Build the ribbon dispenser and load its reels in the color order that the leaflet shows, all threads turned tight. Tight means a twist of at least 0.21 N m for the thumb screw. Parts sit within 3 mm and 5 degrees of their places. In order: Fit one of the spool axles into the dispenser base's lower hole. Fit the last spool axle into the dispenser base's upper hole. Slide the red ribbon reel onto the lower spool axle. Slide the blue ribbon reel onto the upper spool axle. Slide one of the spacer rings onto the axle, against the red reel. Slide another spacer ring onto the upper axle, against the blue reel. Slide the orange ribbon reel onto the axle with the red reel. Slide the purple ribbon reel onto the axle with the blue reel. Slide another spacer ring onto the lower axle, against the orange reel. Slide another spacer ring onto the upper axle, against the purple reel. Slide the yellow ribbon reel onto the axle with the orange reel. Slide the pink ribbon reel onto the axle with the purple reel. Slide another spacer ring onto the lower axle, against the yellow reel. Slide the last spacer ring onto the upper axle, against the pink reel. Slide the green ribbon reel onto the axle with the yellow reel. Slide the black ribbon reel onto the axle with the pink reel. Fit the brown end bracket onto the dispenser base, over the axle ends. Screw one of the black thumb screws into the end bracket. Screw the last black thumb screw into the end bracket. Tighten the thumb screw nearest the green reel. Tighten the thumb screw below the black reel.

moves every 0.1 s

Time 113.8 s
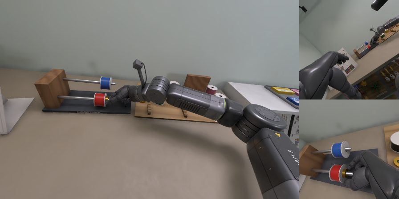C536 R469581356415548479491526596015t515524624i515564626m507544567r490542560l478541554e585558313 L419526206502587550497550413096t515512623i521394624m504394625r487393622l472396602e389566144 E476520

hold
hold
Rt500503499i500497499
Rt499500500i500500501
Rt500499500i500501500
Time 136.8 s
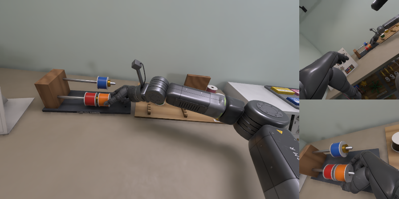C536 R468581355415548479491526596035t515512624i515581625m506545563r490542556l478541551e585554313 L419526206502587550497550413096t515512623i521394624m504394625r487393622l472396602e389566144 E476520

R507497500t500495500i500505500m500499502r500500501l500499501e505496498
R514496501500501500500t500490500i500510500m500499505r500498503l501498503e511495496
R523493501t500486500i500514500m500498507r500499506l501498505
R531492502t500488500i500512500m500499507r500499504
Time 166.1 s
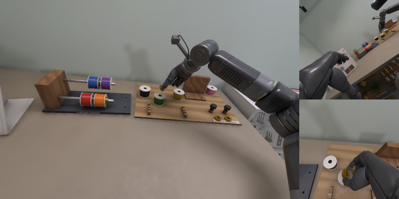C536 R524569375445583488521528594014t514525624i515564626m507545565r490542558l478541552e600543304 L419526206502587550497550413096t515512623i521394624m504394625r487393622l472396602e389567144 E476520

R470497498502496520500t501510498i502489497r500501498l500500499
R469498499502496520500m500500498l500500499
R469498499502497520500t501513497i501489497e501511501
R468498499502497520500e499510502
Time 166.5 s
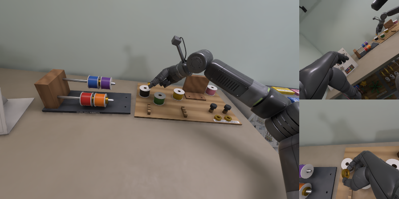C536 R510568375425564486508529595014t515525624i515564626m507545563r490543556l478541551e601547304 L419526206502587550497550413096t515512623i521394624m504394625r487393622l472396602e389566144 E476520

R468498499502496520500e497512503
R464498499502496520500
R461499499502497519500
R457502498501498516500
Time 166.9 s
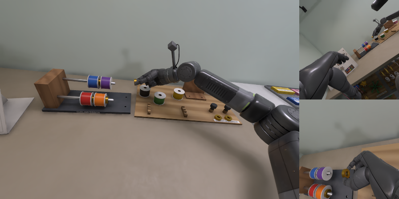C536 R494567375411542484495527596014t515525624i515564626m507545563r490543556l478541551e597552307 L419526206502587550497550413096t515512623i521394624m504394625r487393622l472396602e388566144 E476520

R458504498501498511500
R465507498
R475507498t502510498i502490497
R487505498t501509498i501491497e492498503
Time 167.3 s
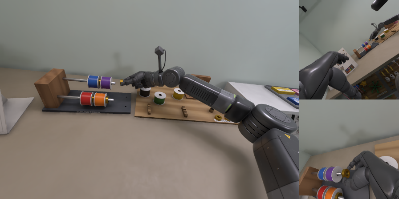C536 R480570374409536482492526596014t515525624i515564626m507545563r490543556l478541551e589556311 L419526206502587550497550413096t515512623i521394624m504394625r487393622l472396602e389566144 E476520

Rt501506499i501494499m499500501
Rm499499502r500500501l501500501
Rm500499503r500499502l501499502
Rt500505499i501493498r500499502
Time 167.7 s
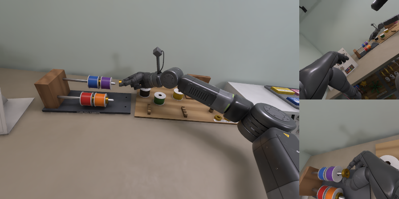C536 R480570374408536483492526596014t515525624i515565626m506544565r490542558l479541553e588555311 L419526206502587550497550413096t515512623i521394624m504394625r487393622l472396602e389566144 E476520

hold
Ri500494498m500500502r500500501l500500501
R501499500r500500501
Ri501494499
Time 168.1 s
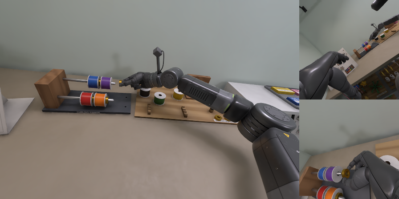C536 R480570374408536483492526596014t515525624i515565626m507544567r490542559l478541554e589555311 L419526206502587550497550413096t515512623i521394624m504394625r487393622l472396602e389566144 E476520

hold
Rt500506499
hold
R498499499
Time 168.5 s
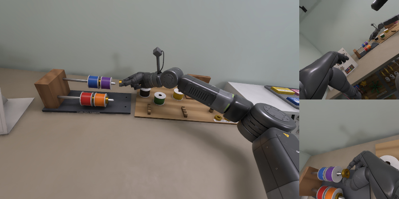C536 R480570374408536483492526596014t515525624i515565626m507544567r490542559l478541554e588555311 L419526206502587550497550413096t515512623i521394624m504394625r487393622l472396602e389566144 E476520

R493500498
R489500497
R488499497
R488499498
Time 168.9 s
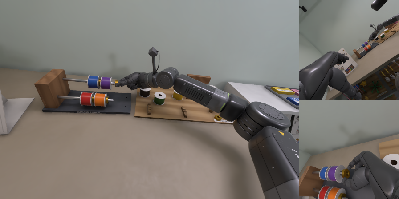C536 R475570374409536483492526596014t515525624i515565626m507544567r490542559l478541554e586555312 L419526206502587550497550413096t515512623i521394624m504394625r487393622l472396602e389566144 E476520

R487499498
R485498498
R484497498
R488498499
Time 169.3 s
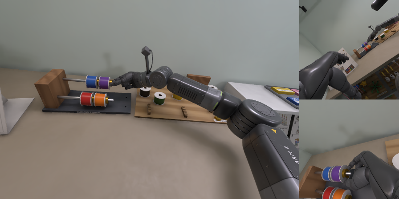C536 R469570373409536482492526596014t514525624i515565626m507544567r490542559l478541554e581555314 L419526206502587550497550413096t515512623i521394624m504394625r487393622l472396602e389566144 E476520

hold
hold
R501498499
hold
R500499499500500501500t501503499i500497499
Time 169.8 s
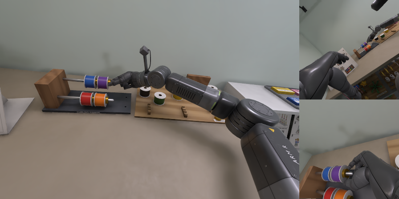C536 R468570373409536483492526596014t514525624i515565626m507544567r490542559l478541554e580555314 L419526206502587550497550413096t515512623i521394624m504394625r487393622l472396602e389566144 E476520

Rt501500500i500499500
Rt500499500i500501500
Rt500498500i500502500
Rt500498500i500502500
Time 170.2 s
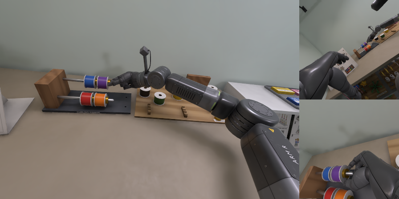C536 R468570373408536483492526596017t515523624i515567626m507544567r490542559l478541554e580555314 L419526206502587550497550413096t515512623i521394624m504394625r487393622l472396602e389566144 E476520

Rt500497500i500503500
R505498500t500492500i500510500m500500502r500500502l500500502
R512497500t500488500i500514499m500499504l500499504
R521496501500500499500t500484500i500516499m500500505e515496495
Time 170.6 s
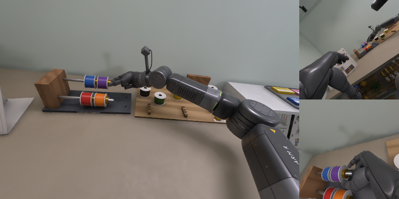C536 R470570373408536483492526596029t514515624i515576626m507543569r490542561l478540556e581555314 L419526206502587550497550413096t515512623i521394624m504394625r487393622l472396602e389566144 E476520

R530495503500500498500t501483500i500516499m500500504r500500502l501499503
R536494504500500494500t501483500i500516500
R538496504500500488500i500512500m500500502r500500502
R534496505501500484500t500496500i500506500r500500502l500500501
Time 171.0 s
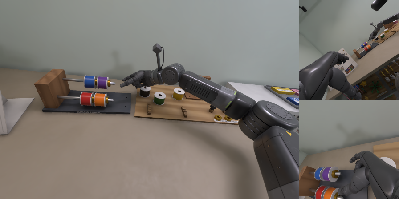C536 R483569375412544483494526596060t515495625i515597625m507543573r490542563l479539559e589553311 L419526206502587550497550413096t515512623i521394624m504394625r487393622l472396602e389566144 E476520

R528497505500500481500
R522498503500500480500r500499501
R520498503500500480500r500499501
R521498503500500480500e494481500
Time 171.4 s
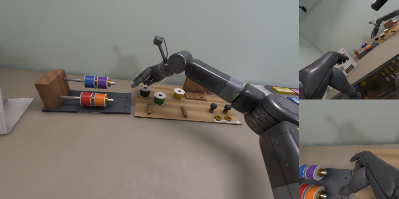C536 R494569377427566483502527596061t515495625i515598625m507543574r490541565l478539559e589547311 L419526206502587550497550413096t515512623i521394624m504394625r487393622l472396602e389566144 E476520

R521498504500500480500r500499501e491480501
R520498503500500480500
R520498503500501480500
R520499504501501481500
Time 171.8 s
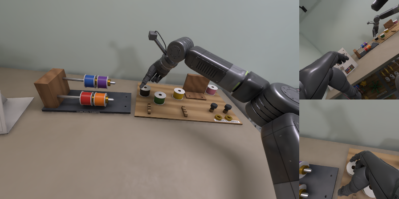C536 R503569378448584483510525596061t515495625i515598625m507543574r490540566l478539559e585539311 L419525206502587550497550413096t515512623i521394624m504394625r487393622l472396602e388566144 E476520

R519500503501500481500
R519500503500500480500
R519500503500500480500
R520499504500500480500
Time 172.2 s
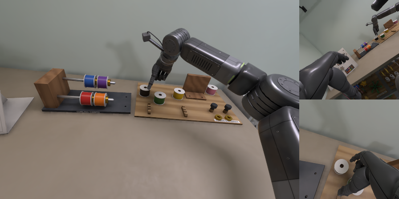C536 R512570380473595483516521596061t515495625i515598625m507543574r490540566l478539559e580534312 L419525206502587550497550413096t515512623i521394624m504394625r487393622l472396602e389566144 E476520

R520500504500500480500
R519500503500500480500
R520502503500500480500e485489500
R520501504500501480500
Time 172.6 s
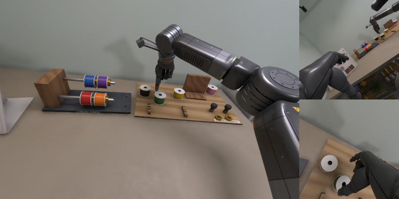C536 R521571381501599483522516596061t515495625i515598625m507543574r490540566l478539559e574530312 L419526206502587550497550413096t515512623i521394624m504394625r487393622l472396602e389566144 E476520

R519500504501500481500
R519502503501500481500
R520502503500500480500
R520502503500500480500
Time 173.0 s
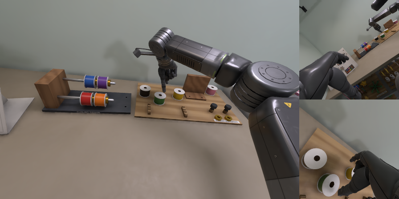C536 R530572383528595483526509596061t515495625i515598625m507543574r490540566l478539559e568529313 L419526206502587550497550413096t515512623i521394624m504394625r487393622l472396602e389566144 E476520

R521503504500500480500
R523503504500500482500
R526503505500501483500
R528503505500501487500
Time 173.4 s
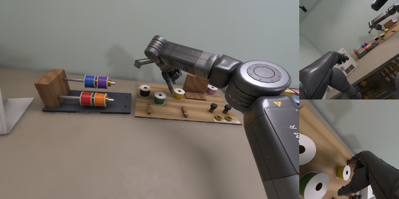C536 R540573385552584483528502596061t515495625i515598625m507543574r490540566l478539559e565529313 L419526206502587550497550413096t515512623i521394624m504394625r487393622l472396602e389566144 E476520

R527503504500500491500e507500499
R521502503
R511500501
hold
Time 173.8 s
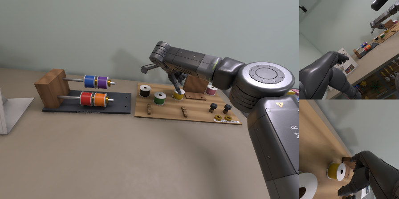C536 R549574386558579483528500596061t515495625i515598625m507543574r490540566l478539559e567529313 L419526206502587550497550413096t515512623i521394624m504394625r487393622l472396602e389566144 E476520

hold
hold
hold
R501508500500500499500t500505500i500494500
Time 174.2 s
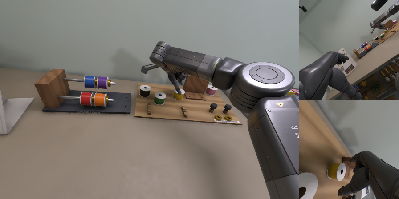C536 R548574386558579483528500596060t515495625i515598625m507543574r490540566l478539559e567529313 L419526206502587550497550413096t515512623i521394624m504394625r487393622l472396602e389566144 E476520

R500516500t500510500i500489500
R500519500t500510500i500488500
R500513500t500510500i500489500
R501507499t500510500i500488500
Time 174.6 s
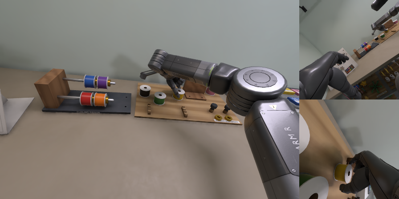C536 R548581387559579483528500596040t515508625i515583626m507543574r490540566l478539559e567532314 L419526206502587550497550413096t515512623i521394624m504394625r487393622l472396602e389566144 E476520

Rt500510500i500494500
Rt500509500i500495500
Rt500499500
Rt500502499i501491499m500500498r500501498l501500499
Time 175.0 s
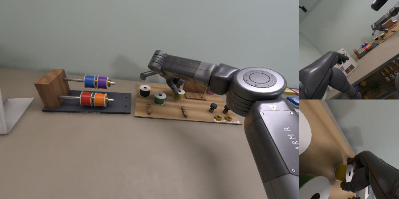C536 R548582387559579483528500596035t515511625i515579626m507543574r490540566l478539559e567533314 L419526206502587550497550413096t515512623i521394624m504394625r487393622l472396602e389566144 E476520

R501498499t500507499i501487498m500500497r500500497l501500497
R501491499t500510499m500500497r500500497
R500482499t501514499i501488499m500500497r500500497l501500497
R496475497500500501500m500500497r500500497
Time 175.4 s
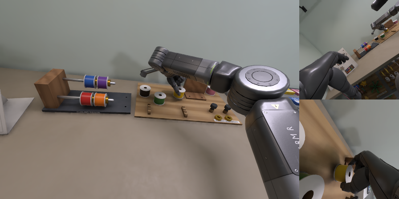C536 R548577386559579483528500596033t515511624i515576626m507544570r490540562l479539556e567532314 L419526206502587550497550413096t515512623i521394624m504394625r487393622l472396602e389566144 E476520

R491472494500500503500m500500497r500500497l500500498e496486496
R484474491499501508500t500512499i501488498m500500497r500500497l500500498e495486496
R480478489498501513500e498490497
R479484488497501517500m500500497r500501497l500501498e503493497
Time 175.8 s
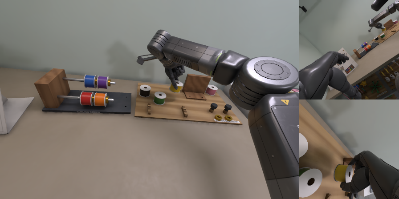C536 R540568383548586481528505596033t515511624i515576626m507544567r490540559l479539554e566526312 L419526206502587550497550413096t515512623i521394624m504394625r487393622l472396602e389566144 E476520

R481487488497501519500
R482489488497502520500m500500497l500501498
R482491489496502520500
R481492489496502520500m500501498r499501499l500501499
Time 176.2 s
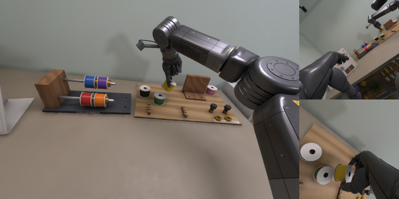C536 R531564378522595476527518594033t515511624i515576626m507544563r490541557l478541551e569526312 L419526206502587550497550413096t515512623i521394624m504394625r487393622l472396602e389567144 E476520

R481494489496501520500
R481496488497501520500
R482498488497502520500r500502499l500501500
R481500488496502520500e514506499
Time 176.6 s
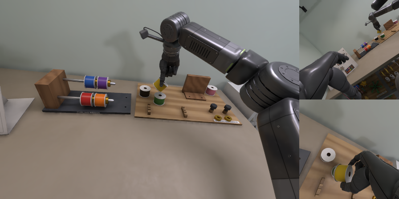C536 R522563373494596471523529593034t515512624i515576626m507545563r490543556l478542551e575528311 L419526206502587550497550413096t515512623i521394624m504394625r487393622l472396602e389567144 E476520

R481503489496501520500
R481505489497501520500
R482507489497502520500
R483508489497502520500
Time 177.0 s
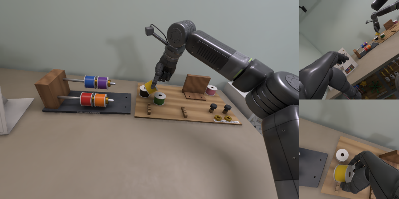C536 R512566369467589467515539591034t515512624i515576626m507545563r490543556l478542551e581532311 L419526206502587550497550413096t515512623i521394624m504394625r487393622l472396602e389567144 E476520

R483510489496501520500
R483512489496501520500
R482513489496501520500
R483513489497502520500e519518495
